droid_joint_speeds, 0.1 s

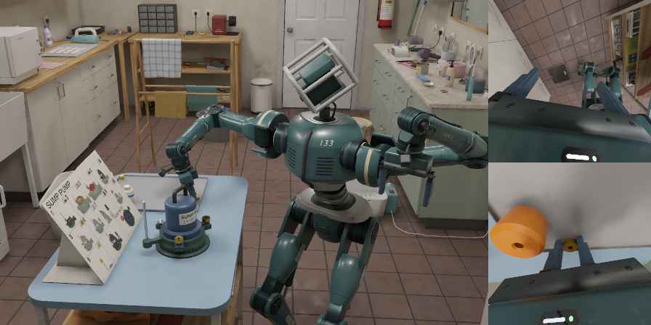R joints 92 107 -104 118 -82 90 -125, 227 -448 21, -21 20 -96, -70 -71 0, 27. L joints 168 70 -135 103 119 -115 29, 331 402 319, 0 0 -100, 0 -100 0, 110. Torso joints 325. Base. Camera 1560 784 924, -74 -55 -39, -59 80 0

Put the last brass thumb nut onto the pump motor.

[0.03, 0.02, 0.11, 0.03, 0.05, 0.13, 0.02, 0.84, 0.00, 0.00, 0.00, 0.00, 0.00, 0.00, 0.00, 0.00, 0.001, 0.000, 0.000, 0.00]
